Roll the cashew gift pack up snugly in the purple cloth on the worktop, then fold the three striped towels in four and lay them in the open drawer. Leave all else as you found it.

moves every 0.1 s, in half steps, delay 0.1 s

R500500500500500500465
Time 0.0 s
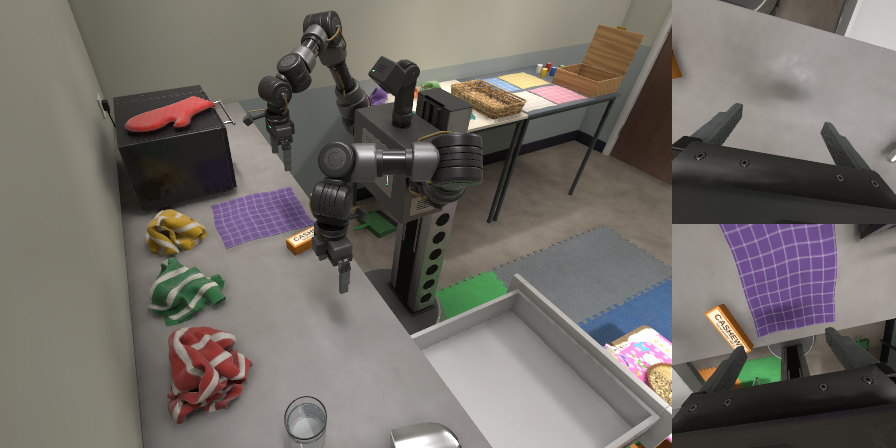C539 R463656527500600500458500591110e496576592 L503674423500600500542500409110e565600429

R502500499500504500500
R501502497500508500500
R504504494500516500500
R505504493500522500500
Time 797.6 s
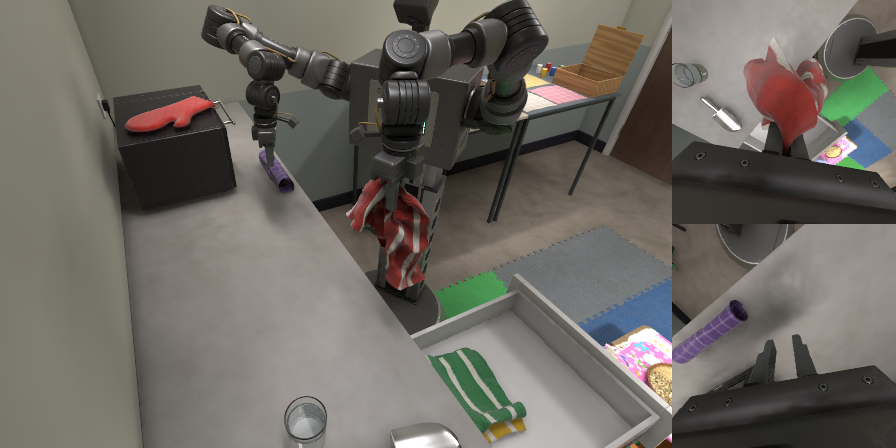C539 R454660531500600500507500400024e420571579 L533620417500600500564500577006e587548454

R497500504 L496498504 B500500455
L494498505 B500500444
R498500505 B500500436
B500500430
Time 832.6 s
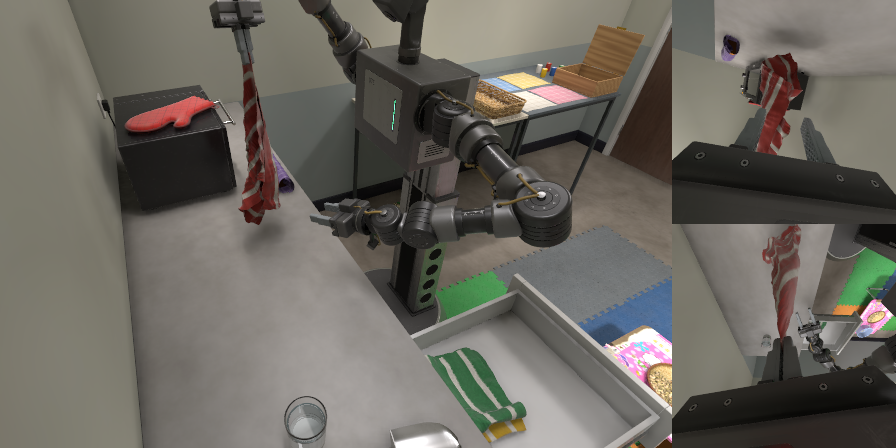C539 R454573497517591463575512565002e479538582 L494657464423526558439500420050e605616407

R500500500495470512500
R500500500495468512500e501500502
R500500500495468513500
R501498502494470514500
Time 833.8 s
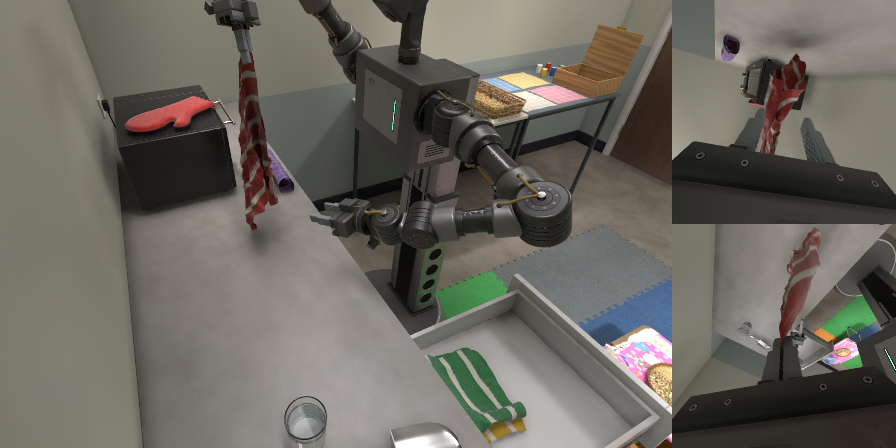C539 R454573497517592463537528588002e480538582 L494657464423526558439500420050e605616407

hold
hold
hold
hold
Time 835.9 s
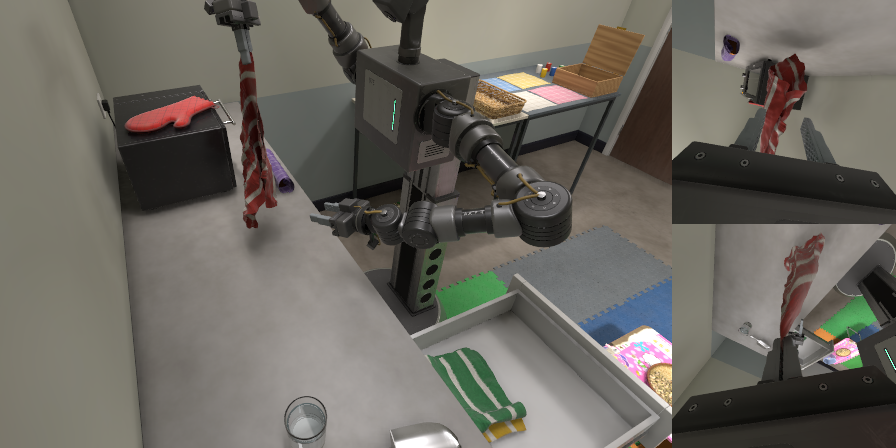C539 R454573497517592463538528588002e480538582 L494657464423526558439500420050e605616407

hold
hold
hold
hold
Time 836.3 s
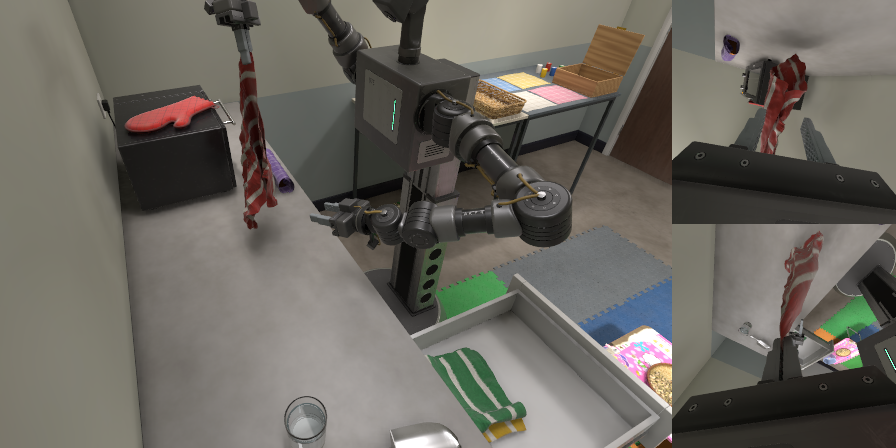C539 R454573497517592463538528588002e480538582 L494657464423526558439500420050e605616407

hold
hold
hold
hold
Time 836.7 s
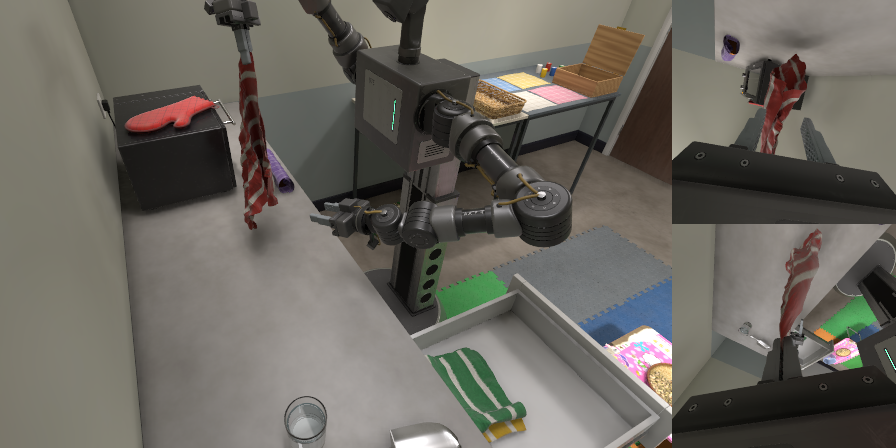C539 R454573497517592463538528588002e480538582 L494657464423526558439500420050e605616407

hold
R501500502498498501500
R501500502498494501500
R500498500497492504500
R498498501498486505500
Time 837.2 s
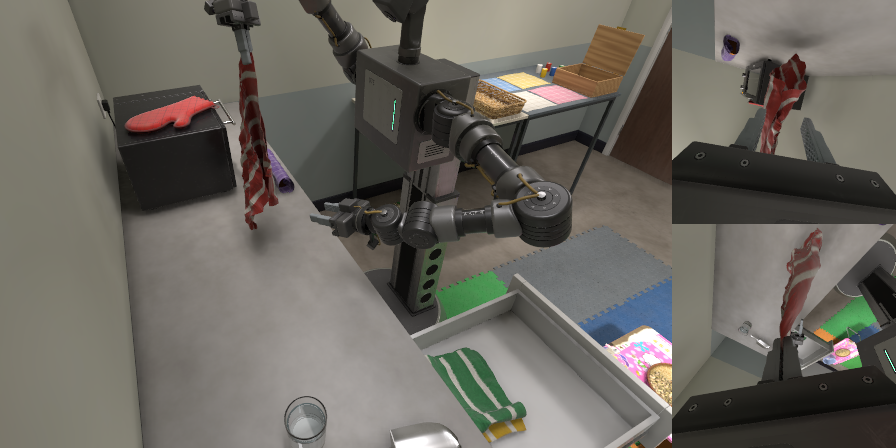C539 R454573497517591463536529589002e480538582 L494657464423526558439500420050e605616407

R500500500497482508500e503498501
R500500500495476509500
R501500502495472512500
R501500502495470512500e501498502
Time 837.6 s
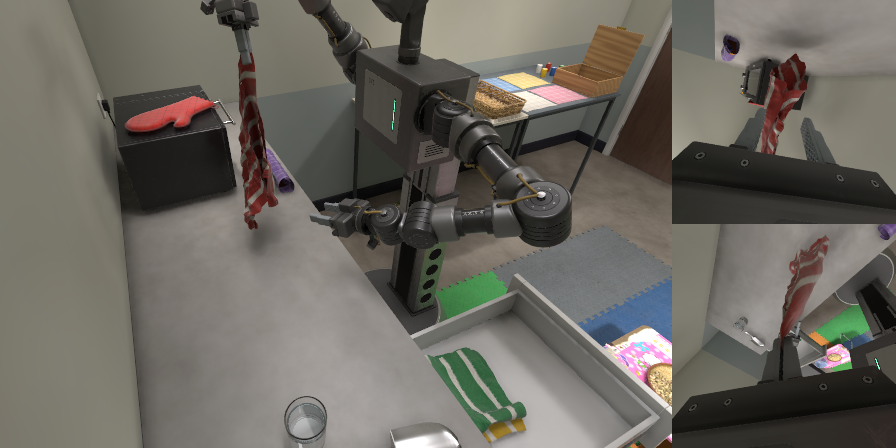C539 R454573497517591463524532592002e479538582 L494657464423526558439500420050e605616407

R500500500495470512500
R500498500495470512500
R498500501495470513500
R501500502495470512500e504496503
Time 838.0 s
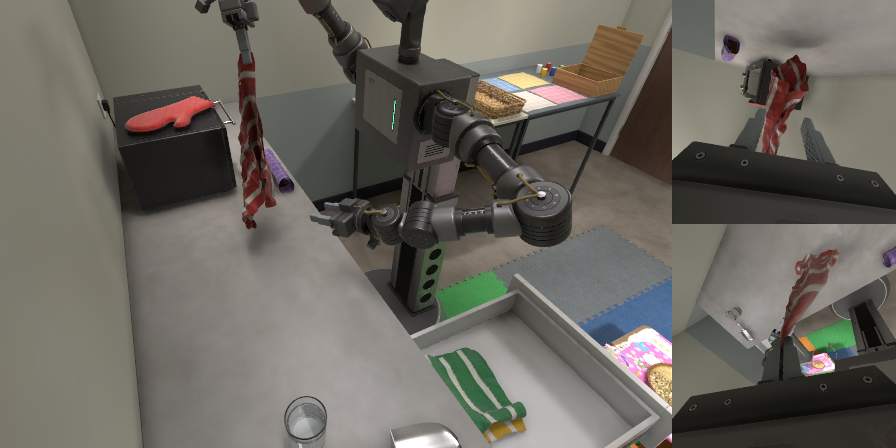C539 R454573497517591463502537593002e479538582 L494657464423526558439500420050e605616407

R501500502495470512500
R501498502493470512500
R500498500493472512500
R500500500495470512500e503498501
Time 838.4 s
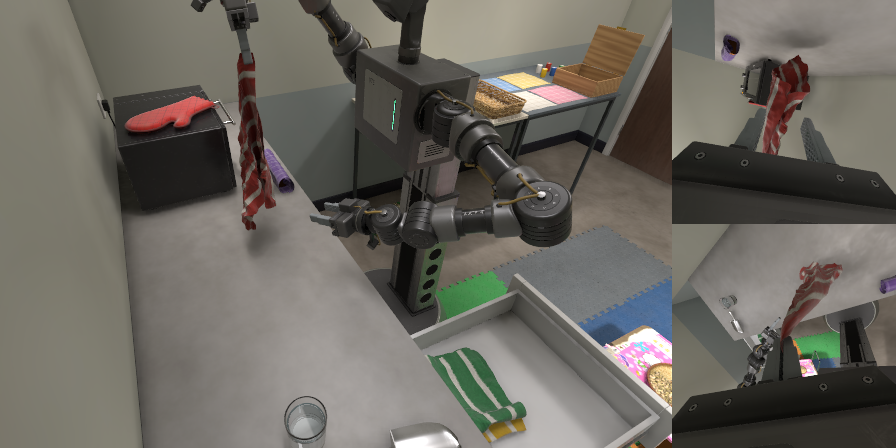C539 R454573498517591463480540589002e479538582 L494657464423526558439500420050e605616407

R500500500495470512500
R501500502495470512500
R501498502495472512500
R501500502495470513500e503500501
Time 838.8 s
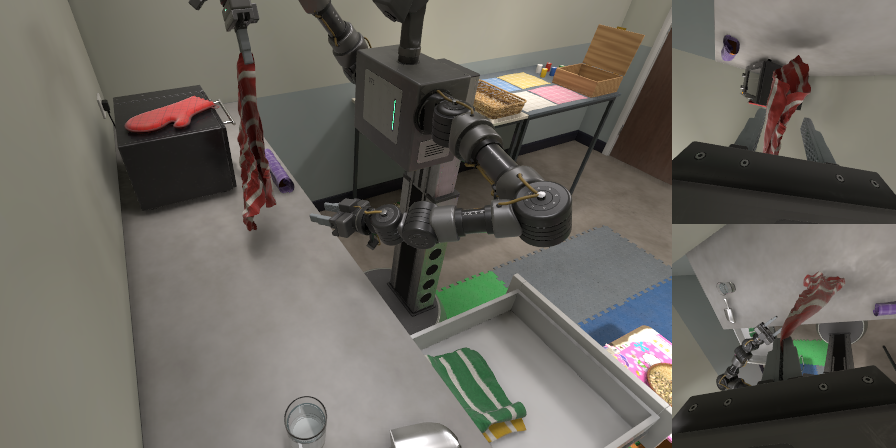C539 R454573497517591463459541582002e479538582 L494657464423526558439500420050e605616407

R498500501495470512500
R500500500495474512500
R500498500495478509500
R500500500496484506500e503496501
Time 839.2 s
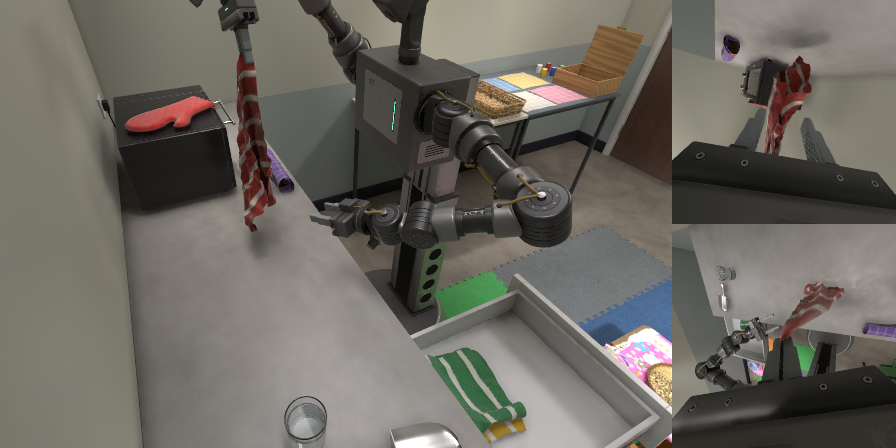C539 R454573497517591463441539570002e479538582 L494657464423526558439500420050e605616407

R500500500497488504500
hold
hold
hold
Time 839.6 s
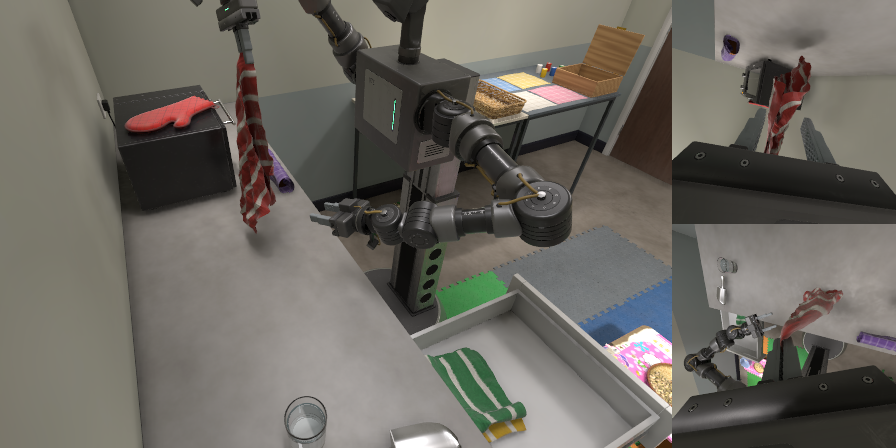C539 R454573497517591463433539564002e479538582 L494657464423526558439500420050e605616407

hold
hold
hold
hold
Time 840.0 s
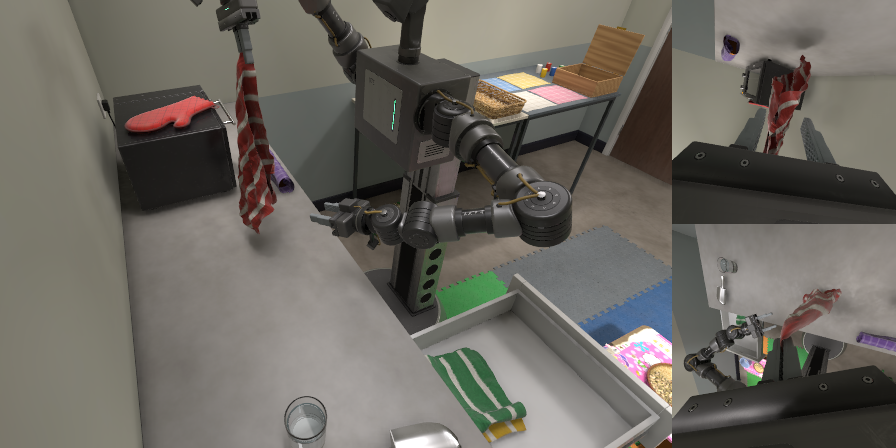C539 R454573497517591463433538564002e479538582 L494657464423526558439500420050e605616407

hold
hold
hold
hold
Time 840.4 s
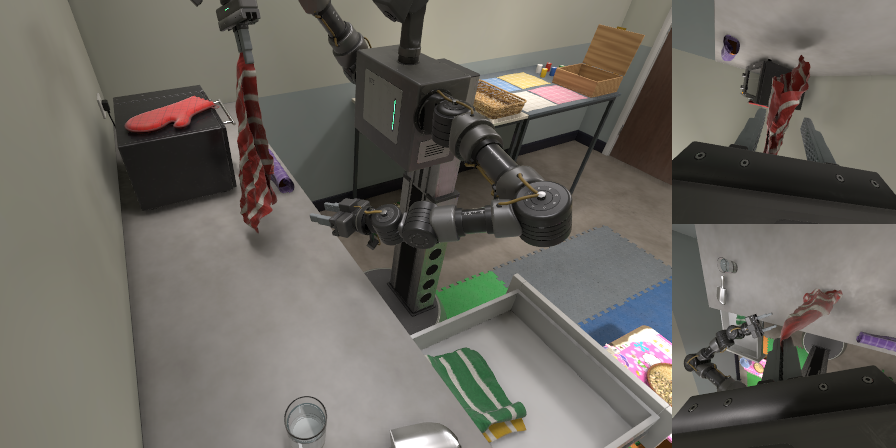C539 R454573497517591463433538564002e479538582 L494657464423526558439500420050e605616407

hold
hold
hold
hold
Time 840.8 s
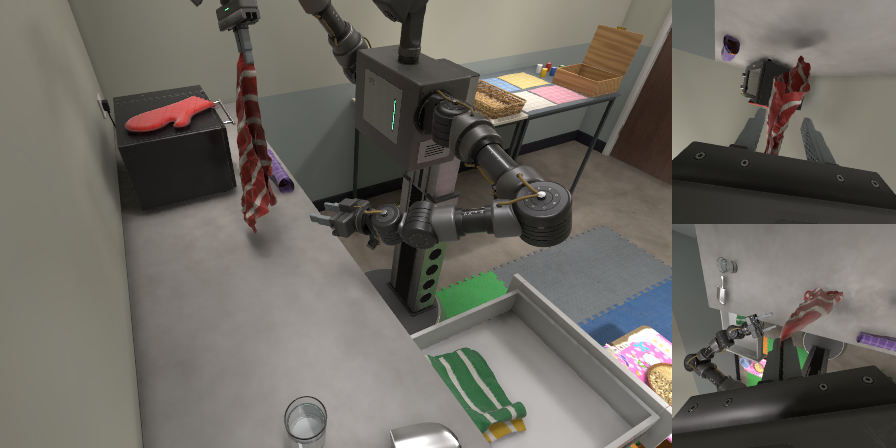C539 R454573497517591463433538564002e479538582 L494657464423526558439500420050e605616407

hold
hold
hold
hold
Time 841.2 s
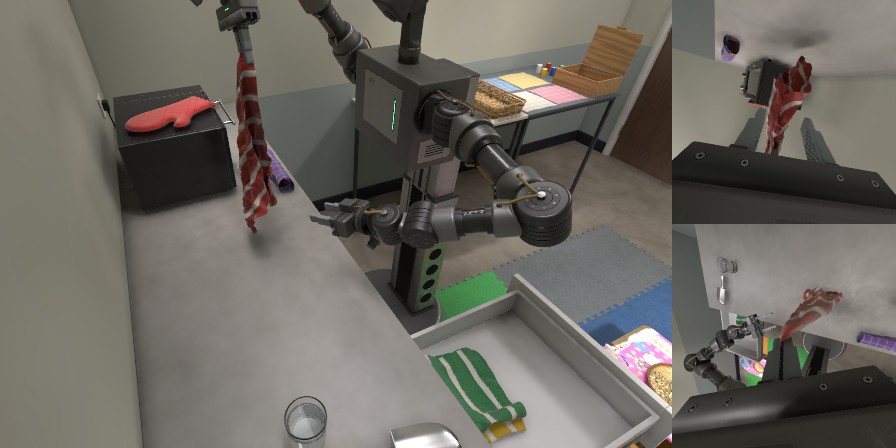C539 R454573497517591463433538564002e479538582 L494657464423526558439500420050e605616407

hold
hold
hold
hold
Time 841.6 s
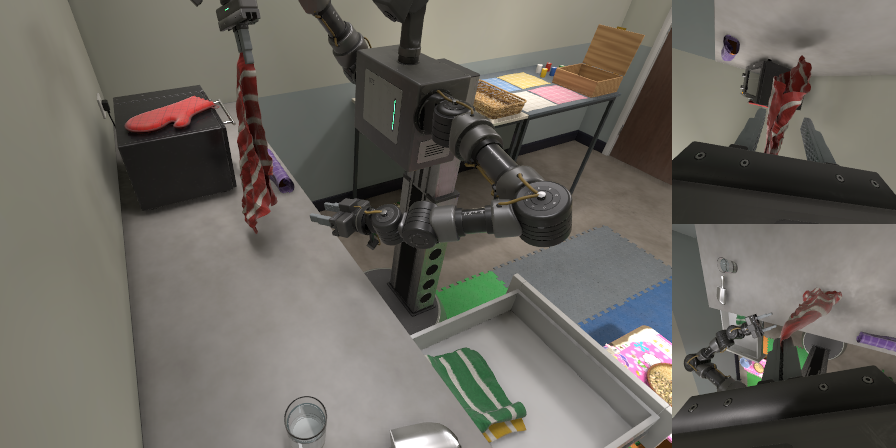C539 R454573497517591463433538564002e479538582 L494657464423526558439500420050e605616407

hold
hold
hold
hold
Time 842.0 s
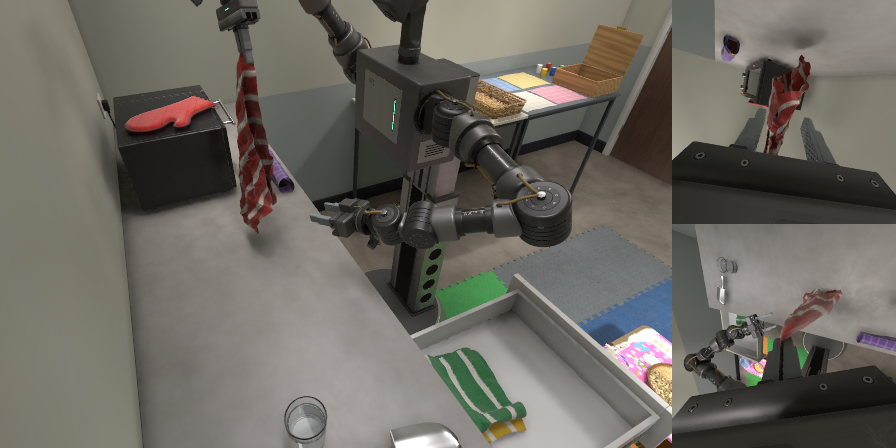C539 R454573497517591463433538564002e479538582 L494657464423526558439500420050e605616407

hold
L495502503501502502492
L489504505503506501500
L483508506504510503500
L477512507504514503500
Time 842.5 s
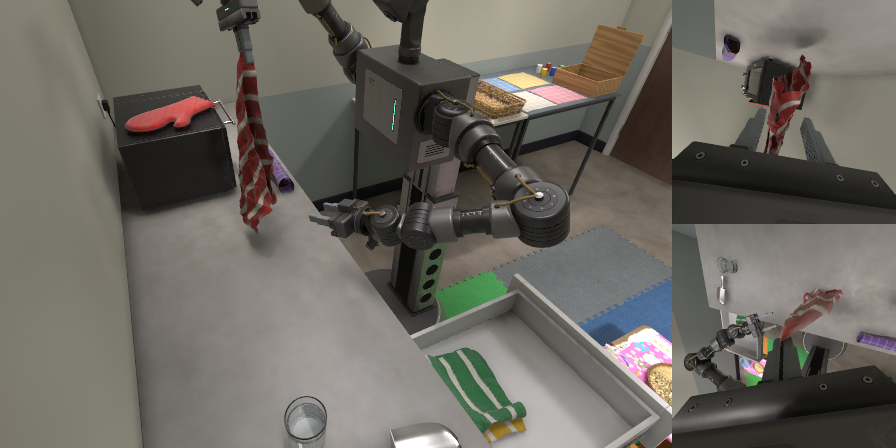C539 R454573497517591463433538564002e479538582 L493657464424525560438500421043e603616407

L469516509504516504500
L463516511504520504500
L461518512507522505500
L461518511507522505500
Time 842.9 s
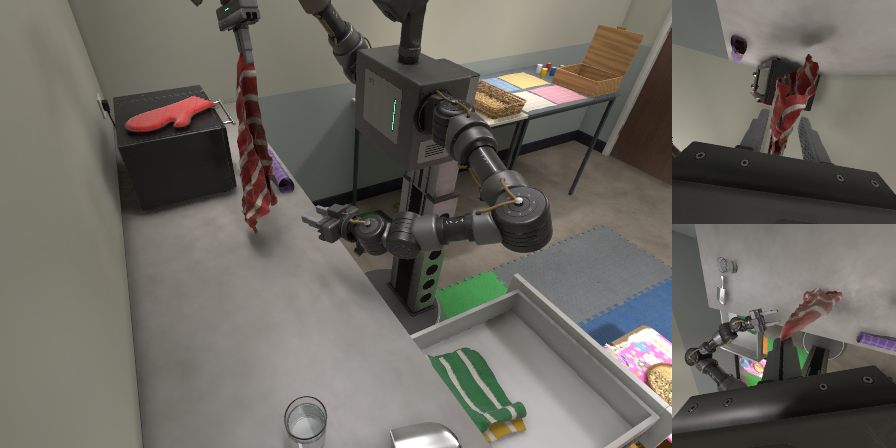C539 R454573497517591463433538564002e479538582 L487660466431521569430500429042e593619405

L461518511505520506500
L461516512504520504500
L462518514504520504500
L462518514506520504500
